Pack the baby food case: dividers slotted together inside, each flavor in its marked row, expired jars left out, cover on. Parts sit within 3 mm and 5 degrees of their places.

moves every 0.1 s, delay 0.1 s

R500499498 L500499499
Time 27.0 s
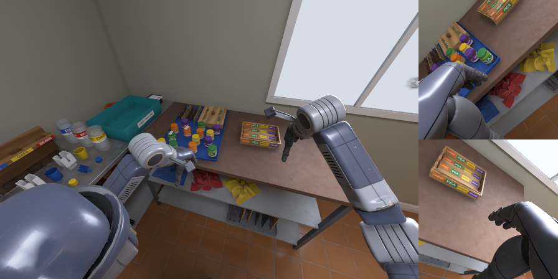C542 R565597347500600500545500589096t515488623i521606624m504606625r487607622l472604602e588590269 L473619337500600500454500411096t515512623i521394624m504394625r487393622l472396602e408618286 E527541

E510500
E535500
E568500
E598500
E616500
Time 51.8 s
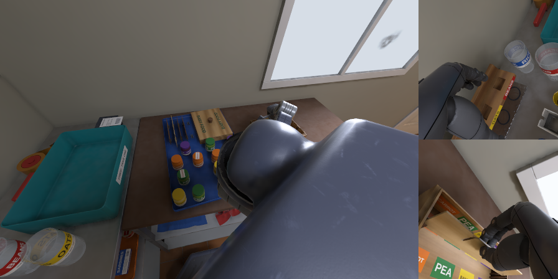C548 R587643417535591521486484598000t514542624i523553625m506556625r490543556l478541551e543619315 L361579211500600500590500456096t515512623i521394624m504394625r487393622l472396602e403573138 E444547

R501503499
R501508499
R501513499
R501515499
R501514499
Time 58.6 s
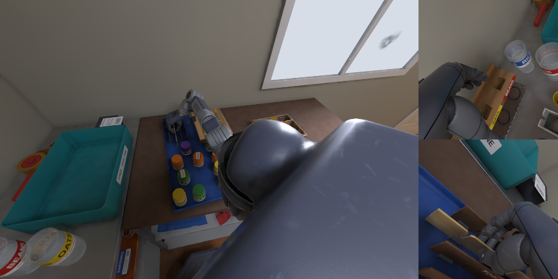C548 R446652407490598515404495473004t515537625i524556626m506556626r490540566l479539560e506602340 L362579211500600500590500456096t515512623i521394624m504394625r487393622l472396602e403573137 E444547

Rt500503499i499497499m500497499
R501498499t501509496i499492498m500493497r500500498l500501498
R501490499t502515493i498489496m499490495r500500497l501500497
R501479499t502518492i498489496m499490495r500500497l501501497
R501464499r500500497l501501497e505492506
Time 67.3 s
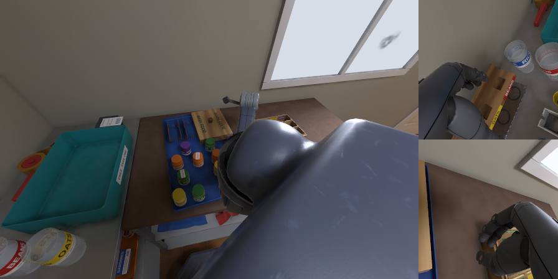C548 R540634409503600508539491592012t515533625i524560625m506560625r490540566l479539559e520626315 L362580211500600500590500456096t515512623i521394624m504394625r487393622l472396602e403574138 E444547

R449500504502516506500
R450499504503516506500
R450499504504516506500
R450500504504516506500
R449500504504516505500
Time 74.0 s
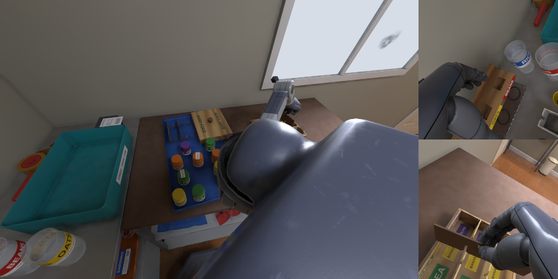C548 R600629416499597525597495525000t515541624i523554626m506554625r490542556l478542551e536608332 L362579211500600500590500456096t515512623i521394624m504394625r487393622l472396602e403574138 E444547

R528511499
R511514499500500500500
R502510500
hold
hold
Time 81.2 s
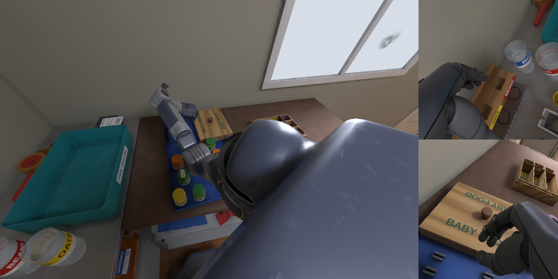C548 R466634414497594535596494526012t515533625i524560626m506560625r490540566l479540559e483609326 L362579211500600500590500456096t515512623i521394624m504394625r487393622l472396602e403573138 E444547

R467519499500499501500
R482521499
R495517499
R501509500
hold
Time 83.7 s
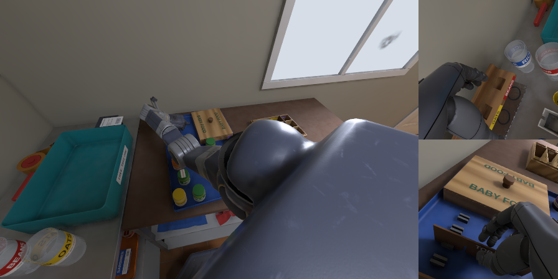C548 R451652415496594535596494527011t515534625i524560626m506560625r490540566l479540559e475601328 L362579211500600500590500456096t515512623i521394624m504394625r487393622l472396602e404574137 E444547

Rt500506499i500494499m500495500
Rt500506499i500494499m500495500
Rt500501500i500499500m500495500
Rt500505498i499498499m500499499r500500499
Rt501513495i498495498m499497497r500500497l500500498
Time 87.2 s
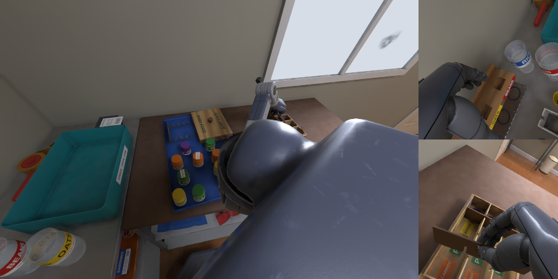C548 R581628413498597526597495525000t515541624i524553625m507554625r490542556l478542551e526615328 L362579211500600500590500456096t515512623i521394624m504394625r487393622l472396602e403573138 E444547

R541507499
R526511499
R511513499
R503509499
hold
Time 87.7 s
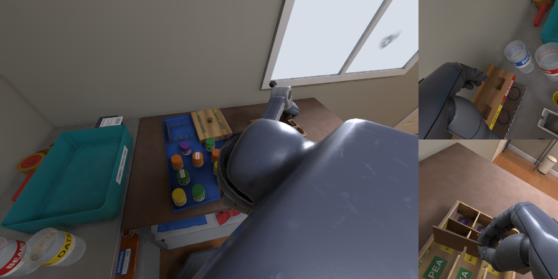C548 R596634413499597525597495525000t515541624i524553625m507554625r490542556l478542551e533612329 L362579211500600500590500456096t515512623i521394624m504394625r487393622l472396602e403573138 E444547

hold
hold
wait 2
R499499499
R499499498
hold
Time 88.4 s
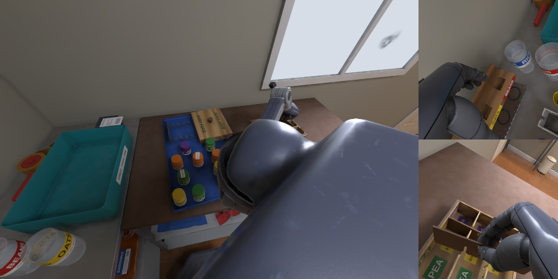C548 R596634413499597525597494524000t515541624i524553625m507554625r490542556l478542551e533612329 L362579211500600500590500456096t515512623i521394624m504394625r487393622l472396602e403573138 E444547

hold
hold
R500503500501502499500
R499506501502503499500
R499508501502502499500
R501507500
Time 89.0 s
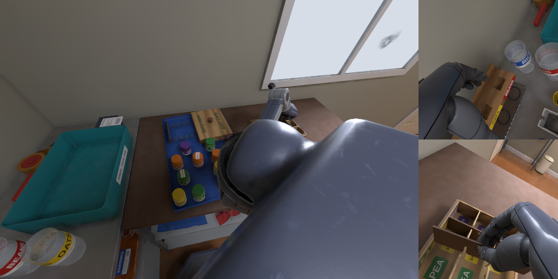C548 R595635413501596526597493522000t515541624i524553625m507554625r490542556l478542551e532613328 L362579211500600500590500456096t515512623i521394624m504394625r487393622l472396602e403573138 E444547

R501507499
R500507499
R500505500501501501500t503517494m499491496r500501500
R500503500503500501500
R501503498505500501500
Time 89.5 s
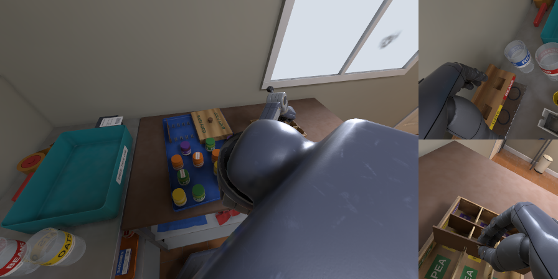C548 R595639413501596527598493521000t515541624i524553625m507554625r490542556l478542551e532614327 L362579211500600500590500456096t515512623i521394624m504394625r487393622l472396602e403573138 E444547

R501505496506500501500
R501505497505500501500
R501506497504500502500
R501503498503500501500
hold
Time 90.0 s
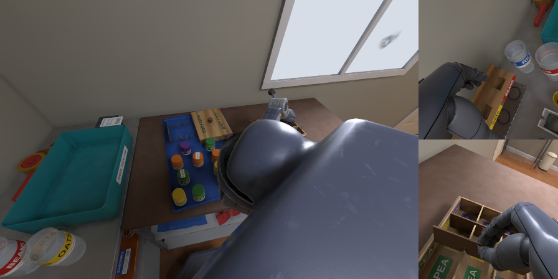C548 R596642413499593536598493520000t515541624i523553625m507553625r490543556l478542551e531618324 L362579211500600500590500456096t515512623i521394624m504394625r487393622l472396602e403573138 E444547

hold
R501503499500499500500
R502508498
R502513498
R501516499
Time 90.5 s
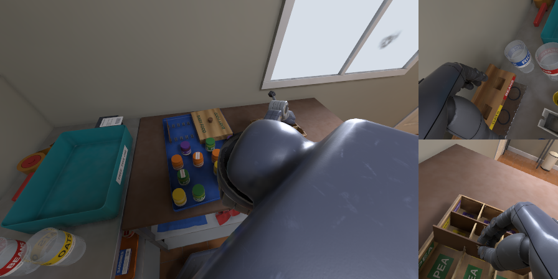C548 R596644412499593537597493521000t516541624i524553625m507553625r490543556l478542551e530619323 L362579211500600500590500456096t515512623i521394624m504394625r487393622l472396602e403573138 E444547

R500515499
R500511499
R500505499
hold
hold
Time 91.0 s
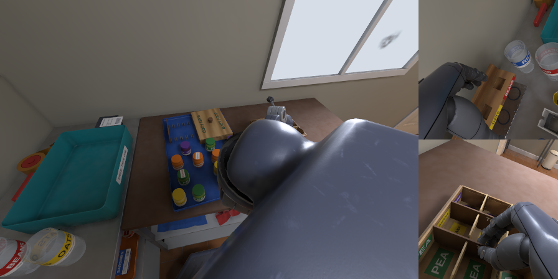C548 R596651412499593537598493521000t516541624i524553625m507553625r490543556l478542551e530620321 L362579211500600500590500456096t515512623i521394624m504394625r487393622l472396602e403573138 E444547

hold
Rt502513495i499493497m499493496
R501499499t500505499i500498499m499498499
Rt500499500i500501500m500501500
Rt500498500i499502500m500502500
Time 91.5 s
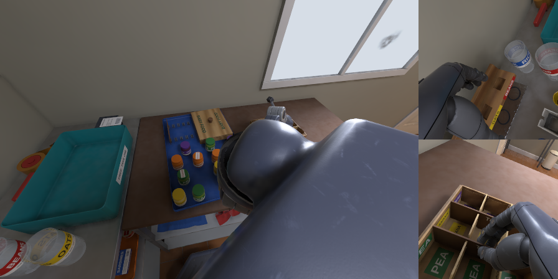C548 R596651412499593537598493521000t516540625i524554625m507554625r490543556l478542551e530620321 L362579211500600500590500456096t515512623i521394624m504394625r487393622l472396602e403573138 E444547

Rt500497500i500503500m501503500
Rt500496500i500504500m500504500
R500499500t500496500i500504500m500504500r500498503l501498502
R500497500t500497500m499503500r500497504l500499503
R500489499r500498506l500498506
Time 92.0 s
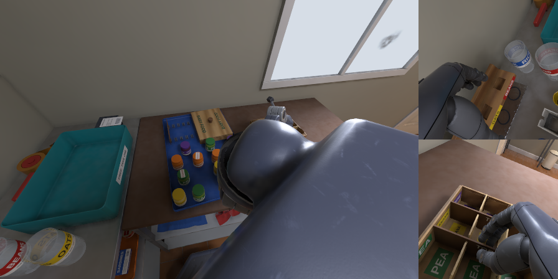C548 R596650412499593537598493521010t515535625i524559625m507559625r490541558l479541552e530620321 L362579211500600500590500456096t515512623i521394624m504394625r487393622l472396602e403573138 E444547

R500480499500498500500
R497472499499492499500r500499503l500500503e505498500
R492468499497485498500r500500502l501500502
R483472499496480497500r500500502
R474479499496476497500r500500502
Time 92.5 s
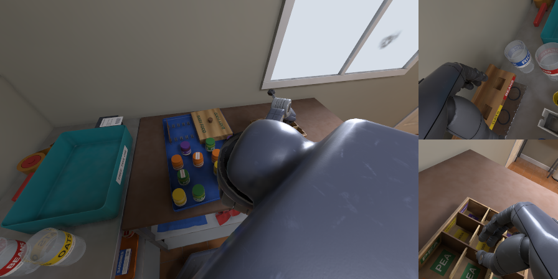C548 R593638412496594534593491536011t515534625i524560625m507560625r490540564l478539558e532619322 L362579211500600500590500456096t515512623i521394624m504394625r487393622l472396602e403574138 E444547

R465489499495475497500r500500502l500500501
R458495500495475497500
R454498500495475497500
R454500499495475497500
R454500499496475497500
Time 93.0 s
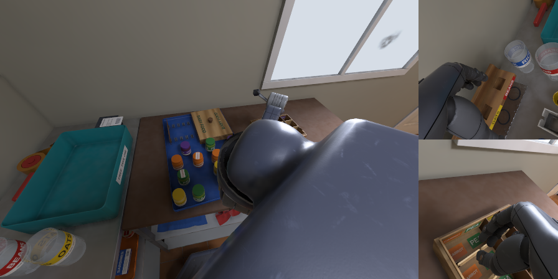C548 R571633412489597521565491575011t515534625i524560625m507560625r490540566l478539560e530621319 L362579211500600500590500456096t515512623i521394624m504394625r487393622l472396602e403574138 E444547

R454500499497475496500
R454499499498474495500
R453499499499475495500
R453499499499475495500e498502497
R453499499499475495500
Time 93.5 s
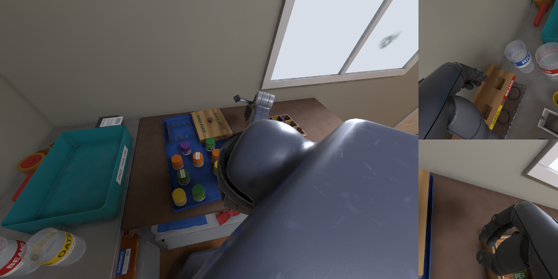C548 R544634412491599511521491597011t515534625i524560625m507560625r490540566l478539560e526624317 L362579211500600500590500456096t515512623i521394624m504394625r487393622l472396602e403574138 E444547

R454500499499475495500
R453500499499475495500
R453499499500475495500
R453499498501475495500
R454499498502475495500
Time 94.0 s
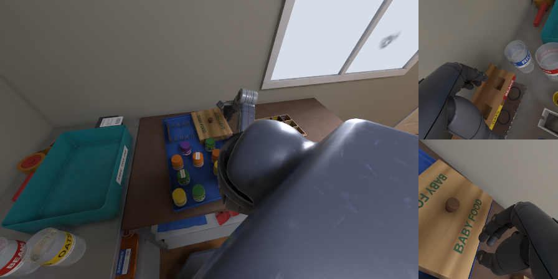C548 R518634411498600507472493596011t515534625i524560625m507560625r490540566l478539560e524624318 L362580211500600500590500456096t515512623i521394624m504394625r487393622l472396602e403574138 E444547

R454499498503475496500
R453500497504475496500
R453500497504475496500
R454499498503475496500
R454499498503476496500
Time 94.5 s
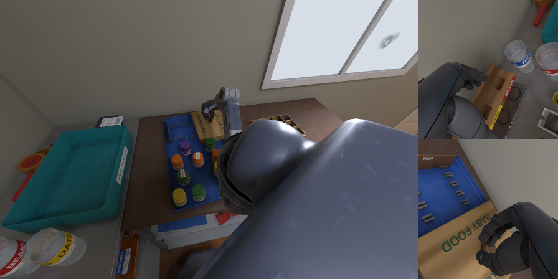C548 R492634411503599513430493571011t515534625i524560625m507560625r490540566l478539560e521622321 L362580211500600500590500456096t515512623i521394624m504394625r487393622l472396602e403574138 E444547

R454499498504476496500
R454500497505475497500
R455499497506475499500
R455499497506475500500e491488514
R455500497506475500500
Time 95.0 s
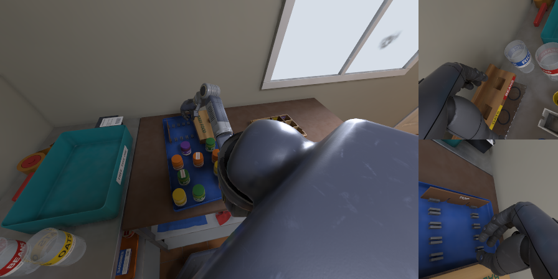C548 R466634410500597523405493530011t515534625i524560625m507560625r490540566l478539560e516617328 L362580211500600500590500456096t515512623i521394624m504394625r487393622l472396602e403574138 E444547

R455500498506475500500
R455500498506475500500
R457501498506476499500
R464509498505480499500
R474517498504485500500
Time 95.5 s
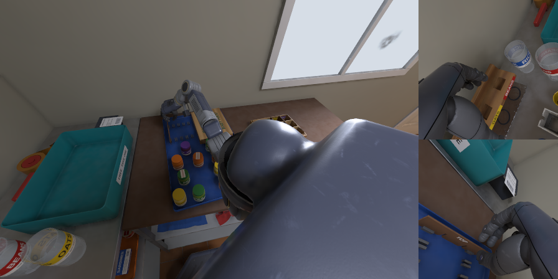C548 R441635410490595531402495483011t515534625i524560625m507560625r490540566l478539560e507607336 L362579211500600500590500456096t515512623i521394624m504394625r487393622l472396602e403574137 E444547

R487520498502492501500
R497517499
R501510500
hold
R501499499
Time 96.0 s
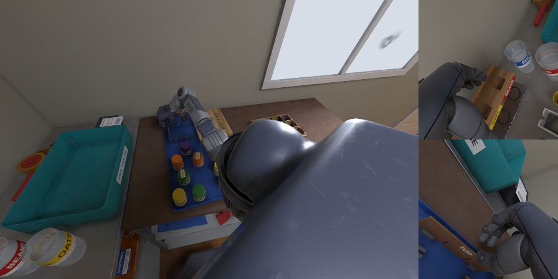C548 R435643410486594532404495473011t515534625i524560625m507560625r490540566l478539560e502605337 L362579211500600500590500456096t515512623i521394624m504394625r487393622l472396602e403574137 E444547

hold
R501500499
R502506499
R502512499
R502514500
